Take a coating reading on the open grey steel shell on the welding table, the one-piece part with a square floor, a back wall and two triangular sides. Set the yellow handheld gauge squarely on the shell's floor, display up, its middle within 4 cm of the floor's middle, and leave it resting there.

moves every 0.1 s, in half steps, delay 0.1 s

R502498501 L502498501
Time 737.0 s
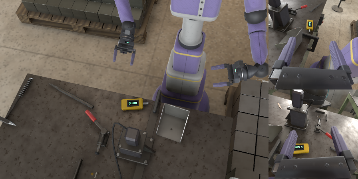C563 R463760416485514402406467510068e464705489 L557758392403525503502497600068e600722441

R501498498502506500500
R499496494507516496500 L500496502
R500492490511524493500 L500494502
R501492487512530491500 L503492503
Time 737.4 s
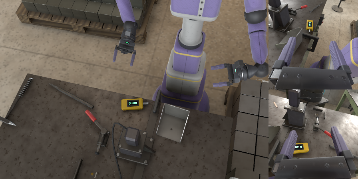C563 R462760414477518404407468516068e465705490 L557758392403525503502497600068e600722441

R501492487514532489500 L502492501
R501490485514532489500 L502492501
R499490486512532489500 L500492502
R499490488512534489500 L500492502
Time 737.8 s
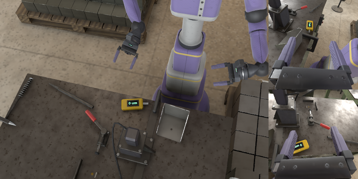C563 R462758410455532417411474538068e472709493 L557756392403526503502497600068e601722442

R501492487513534487500e521522485 L500490502
R501492487511532485500 L502490501
R501492487511532485500 L500490502
R503492487511532485500 L500490502
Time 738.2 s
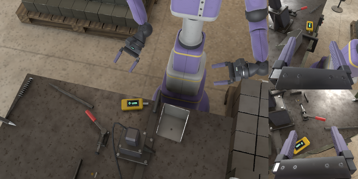C563 R462756407439544434421479558068e477714489 L557754392403526503502497600068e601721443

R505492488508532484500 L500488502
R504490489508532482500 L500486502
R503490487506532482500 L500488502
R503490487506532482500 L500486502
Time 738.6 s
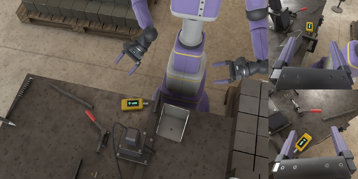C563 R463754404432557453435485575068e484720481 L557752392403526503502497600068e602721444

R504490489506532482500 L500486502
R504490489504532483500 L501486504
R505490486502532483500e520512446 L501484504
R505490486502532481500 L499484502
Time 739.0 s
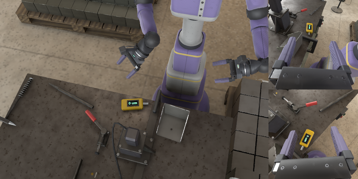C563 R464752401432568472454489588068e490723469 L557748392403526503502497600068e603721445

R505490486502530481500e532506445 L499486502
R505488486499530480500e549504445 L500486502
R505488486497532480500e554500442 L500486502
R507490486497532480500e554494440 L501488504
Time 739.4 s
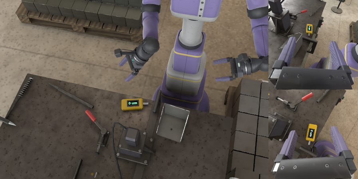C563 R465750397439578488475495597068e500724458 L557746392403525503502497600068e603721445

R509490486495532481500e541488441 L499488504
R507488486496530482500 L499488502
R504490489497522486500 L499490502
hold
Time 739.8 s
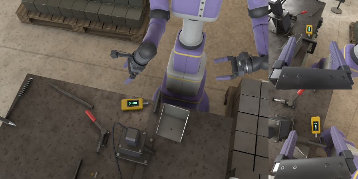C563 R467748393448586498496499600068e506722447 L557743392403525503502497600068e604720446

hold
hold
hold
L499498502
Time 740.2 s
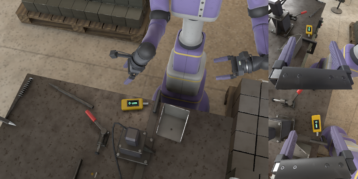C563 R467748393449586498497500600068e506722447 L557743392403525503502497600068e604720446

R497498505 L497498505
hold
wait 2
R499500502
R499506502 L499504502
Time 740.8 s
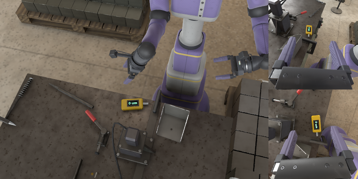C563 R467748394448586498497500600068e505722447 L557743392403525503502497600068e604720446

R499514502e500514498 L499512502e505512495
R499524504e499528496 L500522502e509524496
R501532504e499536496 L500532502e507534496
R500540502e499538496 L499540502e505538497
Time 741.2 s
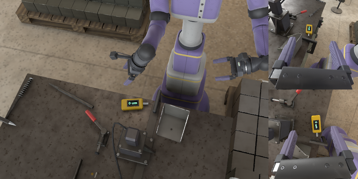C563 R467752394448586499497500600068e506727447 L557747392403525503502497600068e605725446

R499546502e500540498 L499546502e505538495
R499548502e500540498 L499548502e505538495
R499542502e500540498 L499542502e503538495
R499538504e499540496 L499538504e503538497
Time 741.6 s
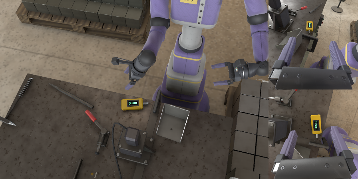C563 R467763394448586499497500600068e506736447 L557758392403525503502497600068e606734446

R499538504e499540496 L499538504e503538497
R499540502e499540496 L499540502e501540496
R499542502e499540496 L499540502e501540496
R500540502e499540496 L500538502e503538497
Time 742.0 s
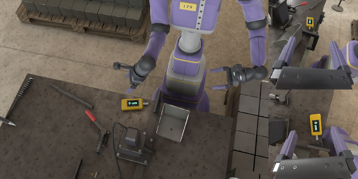C563 R467772394448586498497500600068e506745447 L557767392403525503502497600068e607742446

R500540502e499540496 L500538502e503538497
R499536502e499540496 L499538502e503538497
R499538504e499540496 L499540502e503540497
R499542502e499540496 L499540504e501540496
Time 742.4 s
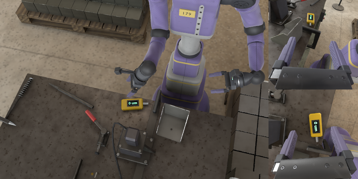C563 R467781394448586498497500600068e506754447 L557776392403525503502497600068e608751445

R499538502e499540496 L499538502e501538498
R499536502e499540496 L499538502e503538495
R499538502e499540496 L499538502e503538497
R499540502e499540496 L499538502e503538497
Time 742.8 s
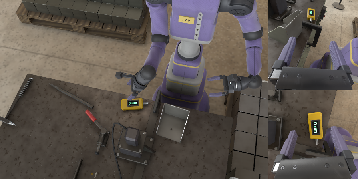C563 R467790394448586498497500600068e506764447 L557785392403525503502497600068e608759445

R500540502e499540496 L499538502e503538497
R501540504e499540496 L500538502e503538497
R499536504e499540496 L500536502e503538497
R499538502e497540497 L499538502e503538497
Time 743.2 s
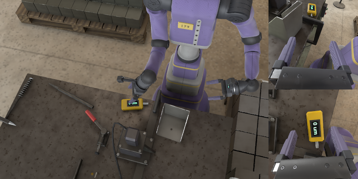C563 R467799394448586499497500600068e506773447 L557794392403525503502497600068e609768445

R499538502e497540495 L499538502e503538497
R499532502e499540494 L499532502e505536497
R499524502e498538492 L499524502e508532498
R499514502e499524494 L499514502e508520498
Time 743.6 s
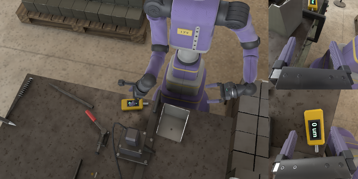C563 R467807394449586499497500600068e506782447 L557802392403525503502497600068e611776445

Re499508496
hold
hold
hold
R492526502500502500500
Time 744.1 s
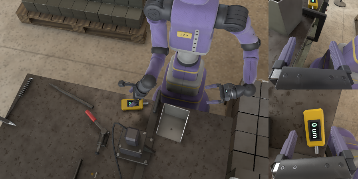C563 R467808394448586498497500600068e506783447 L557803392403525503502497600068e611776445

R484548502
R480556503
R480554503
R484546502498502499500
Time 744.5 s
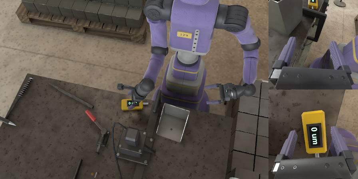C563 R463818394448586499498499600068e504783448 L557803392403525503502497600068e611776445

R488534503e485500499
R490526502500500500500
R492518502
R495508503
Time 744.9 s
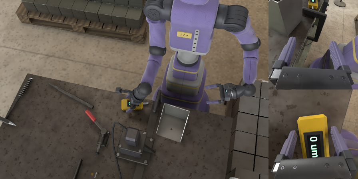C563 R461826394449586499498500600068e502783448 L557803392403525503502497600068e611776445

L500500502
hold
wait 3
R500500500
hold
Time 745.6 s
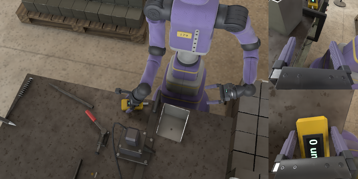C563 R460826394449586499498500600068e502783448 L557803392403525503502497600068e611776445

hold
hold
R500498502500500500460
R500498502500500500460
R499500502500500500460
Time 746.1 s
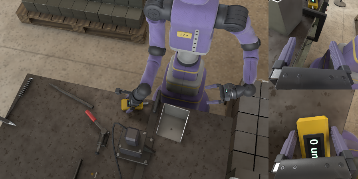C563 R461826394449586499498500600057e502783447 L557803392403525503502497600068e611776445

R499500502498500500490
R502486500500498498490
R507464496499496496490
R516440488499490494500
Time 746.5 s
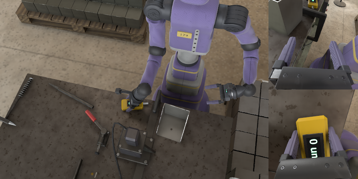C563 R461824393449586499497500600056e503783447 L557803392403525503502497600068e611776445

R530424479502484491500
R542418469504480489500e521486460
R548420462501476487500
R555428454501472487500
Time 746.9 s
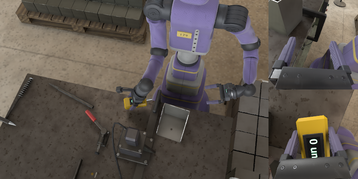C563 R468808388456590493484500599056e507781441 L557803392403525503502497600068e611776445

R558436449504470489500
R561444446504470489500
R564454442504468491500
R566468439503466493500e508470455
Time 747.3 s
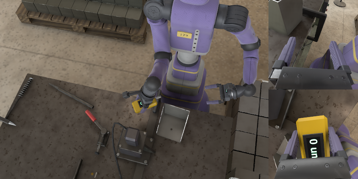C563 R482794376466593487462499593056e510774429 L557803392403525503502497600068e611776445

R564482442501464496500
R559498445500464498500
R555510446498464499500
R550522451496466501500
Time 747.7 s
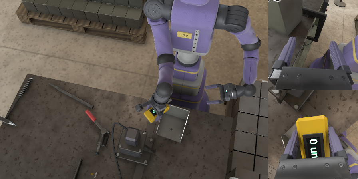C563 R496792362472594480439499579056e512769423 L557803392403525503502497600068e611776445

R544532459495468503500e496490491
R532528472494476501500e492496494
R512514489
R502504500
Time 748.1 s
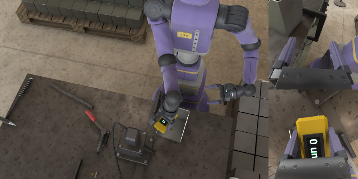C563 R504798354476593473424499565056e512768421 L557803392403525503502497600068e611776445

hold
hold
hold
R505522486497488503500
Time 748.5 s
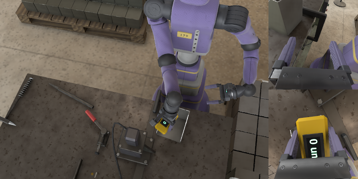C563 R504798354476593472424500565056e512768421 L557803392403525503502497600068e611776445

R512548472493476506500
R517566477489470507500
R518576488485468508500
R516572498487472505500
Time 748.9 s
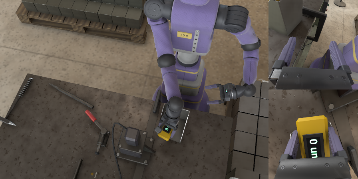C563 R508812348478589461412499548056e512770423 L557803392403525503502497600068e611776445

R514560505489478505500
R510544506491486504500
R505532505494492501500
R501522504498494500500
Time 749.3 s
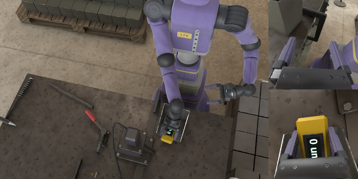C563 R510823348480586453407499538056e511772426 L557803392403525503502497600068e611776445

R501514504498496500500
hold
R499500504
hold
hold
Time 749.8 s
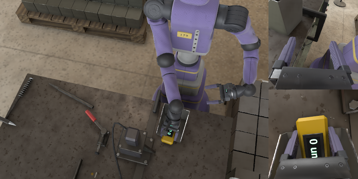C563 R510825349481586452407500536056e511772426 L557803392403525503502497600068e611776445

R499500504500500500512
hold
hold
R499496502
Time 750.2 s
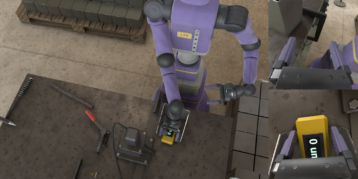C563 R510826349481586452407499536068e511772426 L557803392403525503502497600068e611776445

R499488504498500500500e494500499
R499478506496500501500
R500462510496500501500
R504440516494500501500
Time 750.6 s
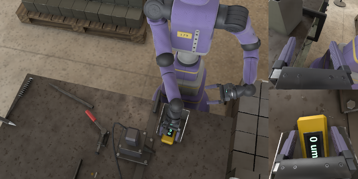C563 R511821350480585451407500536068e511774428 L557803392403525503502497600068e611776445

R507424519492500502500
R505412519491500504500e500510516
R505404519491500504500e496506507
R505402521491500504500e498502500
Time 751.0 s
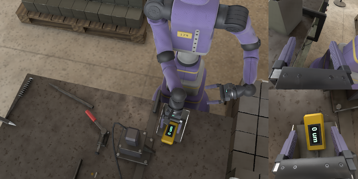C563 R512802353479581445407500536068e511777433 L557803392403525503502497600068e611776445

R507406521491500504500e497498495 L499498502
R507414519490502502500e500494490
R503436514494502501500
R500470508
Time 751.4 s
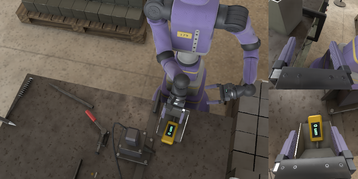C563 R514785357477577440407500537068e511776432 L557803392403525503502497600068e611776445

hold
hold
hold
hold
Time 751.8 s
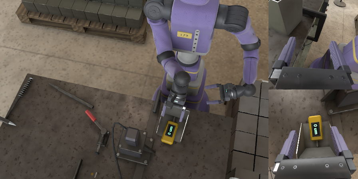C563 R514784357477577441407500537068e512776432 L557803392403525503502497600068e611776445

hold
hold
hold
hold
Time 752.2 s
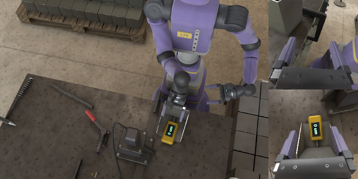C563 R514784357476577440407500537068e512776432 L557803392403525503502497600068e611776445

done
